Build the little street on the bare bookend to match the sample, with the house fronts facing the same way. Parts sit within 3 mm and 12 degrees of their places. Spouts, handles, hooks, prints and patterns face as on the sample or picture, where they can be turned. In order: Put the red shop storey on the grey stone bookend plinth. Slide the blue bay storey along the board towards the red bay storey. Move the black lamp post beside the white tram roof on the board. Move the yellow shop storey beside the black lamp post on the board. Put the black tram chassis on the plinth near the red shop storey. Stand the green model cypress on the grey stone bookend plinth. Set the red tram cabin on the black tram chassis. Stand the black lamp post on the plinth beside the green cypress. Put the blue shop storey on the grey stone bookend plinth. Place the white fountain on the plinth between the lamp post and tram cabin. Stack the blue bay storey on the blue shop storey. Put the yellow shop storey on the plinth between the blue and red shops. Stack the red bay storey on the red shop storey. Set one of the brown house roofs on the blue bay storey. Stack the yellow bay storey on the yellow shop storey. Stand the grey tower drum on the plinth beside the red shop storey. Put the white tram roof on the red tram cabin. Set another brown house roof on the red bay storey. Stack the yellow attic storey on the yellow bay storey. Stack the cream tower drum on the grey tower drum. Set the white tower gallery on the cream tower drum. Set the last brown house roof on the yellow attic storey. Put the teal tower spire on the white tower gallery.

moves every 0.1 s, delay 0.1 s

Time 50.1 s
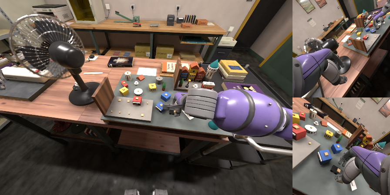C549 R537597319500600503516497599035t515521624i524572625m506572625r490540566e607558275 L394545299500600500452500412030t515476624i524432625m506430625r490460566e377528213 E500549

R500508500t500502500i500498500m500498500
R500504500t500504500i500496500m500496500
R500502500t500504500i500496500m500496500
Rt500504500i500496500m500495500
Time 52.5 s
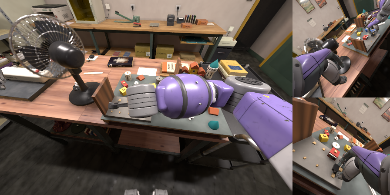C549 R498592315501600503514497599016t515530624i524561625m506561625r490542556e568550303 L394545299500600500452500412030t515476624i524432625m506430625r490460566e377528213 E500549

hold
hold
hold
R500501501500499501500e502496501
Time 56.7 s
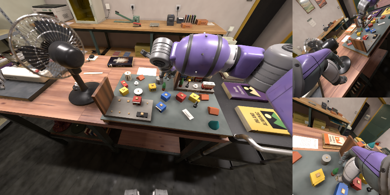C549 R527582359494599510571498571033t515523624i524571625m506571626r490540566e579531302 L394544299500600500452500412030t515476624i524432625m506430625r490460566e377528213 E500549

hold
hold
hold
hold
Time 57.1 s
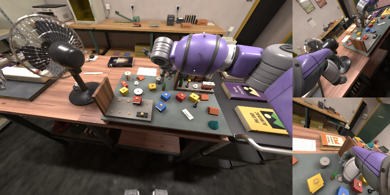C549 R528582361494599511573497569033t515523624i524571625m506571626r490540566e579531302 L394545299500600500452500412030t515476624i524432625m506430625r490460566e377528213 E500549

hold
R500505500
R500511500
R500521499
R499526500
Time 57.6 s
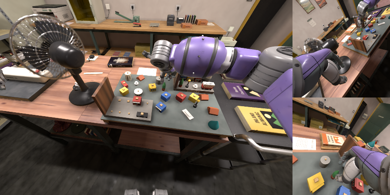C549 R528587361494599511573497569033t515523624i524571625m506571626r490540566e579533302 L394545299500600500452500412030t515476624i524432625m506430625r490460566e377528213 E500549

R500530500
R500528500
R500523499
R500515500t500502500i500498500m500497500
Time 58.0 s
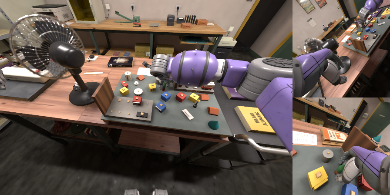C549 R528597361494599511573497569033t515523624i524571625m506571626r490540566e578538302 L394545299500600500452500412030t515476624i524432625m506430625r490460566e377528213 E500549

R500509500t500504500i500496500m500495500e499502500
R500506500t500504500i500496500m500495500e499500501
Rt500504500i500496500m500494500
Rt500503500i500496500m500494500
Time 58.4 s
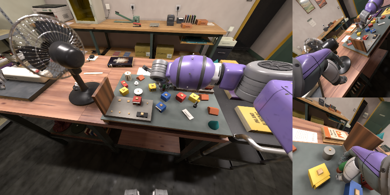C549 R528600361494599511573497569025t515526624i524567625m506566625r490540566e578540302 L394545299500600500452500412030t515476624i524432625m506430625r490460566e377527213 E500549

Rt500503500i500496500m500495500
Rt500503500i500496500m500494500
Rt500504500i500496500m500495500
Rt500504500i500496500m500495500
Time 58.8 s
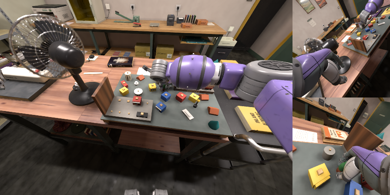C549 R528600361494599511573497569015t515530624i524561625m506559626r490540566e578540302 L394544299500600500452500412030t515476624i524432625m506430625r490460566e377528213 E500549

Rt500499500i500495500m500500499
R500500500t500501500i499499500m500498499
R500497500t500507498i499499499m500496498r500500499
R500492500t501512497i499498499m500495498r500500497
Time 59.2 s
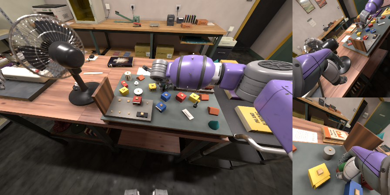C549 R528600361494599511573497569014t515529625i524559625m506558625r490540566e578540302 L394544299500600500452500412030t515476624i524432625m506430625r490460566e377528213 E500549

R496487498500499500500
R490484494500497500500t500508498r500500497
R479483487500494500500t500506499m500496499r500500497
R471482482500492500500r500500497
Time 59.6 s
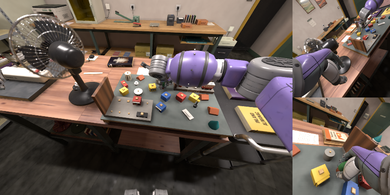C549 R525595359494599511571497571013t516531624i524560625m506558625r490540562e578538302 L394544299500600500452500412030t515476624i524432625m506430625r490460566e377528213 E500549

R464482478500490500500r500501497e488490505
R461483476500489500500e483490506
R460486475500489500500e481492506
R460488475500489500500e479495506
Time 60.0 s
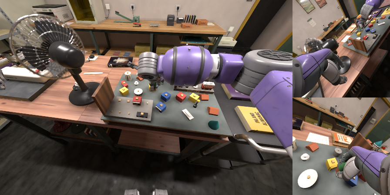C549 R509587349492599510558497581013t516530625i524560625m507558626r490541559e571534305 L394545299500600500452500412030t515476624i524432625m506430625r490460566e377528213 E500549

R459491474500488500500e477496506
R460493475499488500500e476497505
R460496475499489500500e474499505
R459498475500489500500e472500504
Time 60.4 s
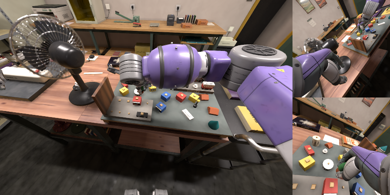C549 R492584338491599508544497590013t516530625i524560625m507558626r490541559e561533307 L394544299500600500452500412030t515476624i524432625m506430625r490460566e377528213 E500549

R460503475500488501500e472503502
R460505475500488501500e471503501
R460510475500488500500
R461512476500489500500
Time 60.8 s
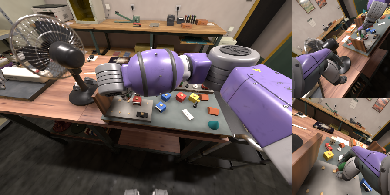C549 R478585329489599507531497595013t516530625i524560625m507558626r490541559e552533308 L394545299500600500452500412030t515476624i524432625m506430625r490460566e377527213 E500549

R462513477500489500500
R466513479500490500500e474519495
R475512484500493501500e481519495
R485510490500496501500
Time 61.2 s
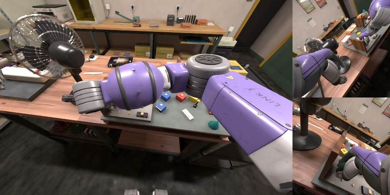C549 R463591320489599505516497599013t516530625i524560625m507558626r490541559e539538306 L394544299500600500452500412030t515476624i524432625m506430625r490460566e377528213 E500549

R493506496
R498502499500499500500
hold
hold
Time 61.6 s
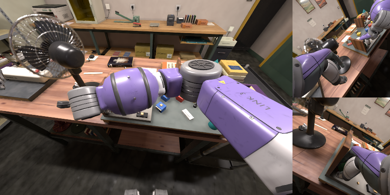C549 R460593318488599505514497599013t516530625i524560625m507558626r490541559e536541305 L394544299500600500452500412030t515476624i524432625m506430625r490460566e377528213 E500549

R501501500499500500500
R501502500498500501500
R501503501
R500503501499500500500
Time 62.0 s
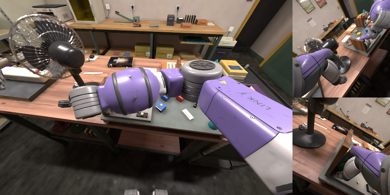C549 R461593318487599503514498599013t516530625i524560625m507558626r490541559e537542306 L394544299500600500452500412030t515476624i524432625m506430625r490460566e377528213 E500549

R500504500
R500504499
hold
hold
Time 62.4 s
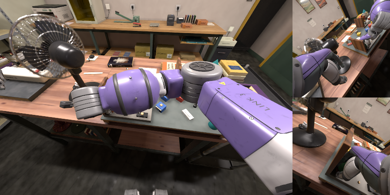C549 R461594318488599503514499599013t516530625i524560625m507558626r490541559e537543305 L394544299500600500452500412030t515476624i524432625m506430625r490460566e377528213 E500549

hold
R500502501t500512496i499496498m499494497r500501500
R500503501t500520493i499492497m499491496r500501499e500509498
R500506500t501524491i498490496m499489495r500501498e501514497
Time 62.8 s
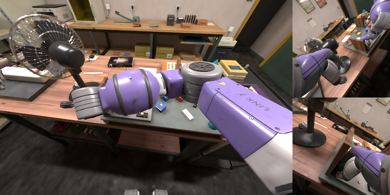C549 R460595318488599503514499599012t516531624i524559625m506557625r490542559e537543306 L394544299500600500452500412030t515476624i524432625m506430625r490460566e377528213 E500549

R500509500t502527490i498489496m499488494e501514497
Rt502529488i498487495m499486493r500501498e500509498
Rt503530487i498487495
hold
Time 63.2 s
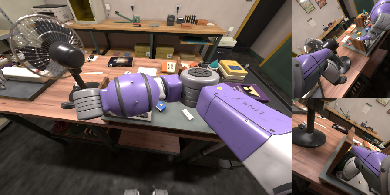C549 R460596319488599504514498599010t515532624i524558625m505557624r490543556e537547305 L394545299500600500452500412030t515476624i524432625m506430625r490460566e377528213 E500549

R500507499
hold
hold
hold
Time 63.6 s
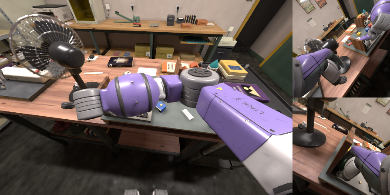C549 R460596319488599504514498599010t515533624i525559625m505557624r490543556e537547305 L394545299500600500452500412030t515476624i524432625m506430625r490460566e377528213 E500549

hold
hold
hold
hold
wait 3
